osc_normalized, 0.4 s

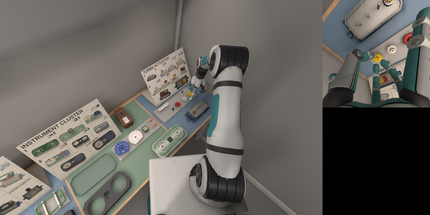R 676 -134 970, 1 1 -100, 78 63 1, 23, tips 0 -19 147, 111 -36 131, 11 16 147, -11 15 147, -113 -37 129. Camera 15 179 1763, 56 -5 -83, -9 -100 0

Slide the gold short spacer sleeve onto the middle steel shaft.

[0.417, 0.285, -0.094, -0.001, 0.014, 0.000, 0.71, 0.000, 0.000, 0.000, 0.000, 0.000, 0.000, 0.000, 0.000, 0.000, 0.000, 0.000, 0.000, 0.000, 0.000, 0.000]
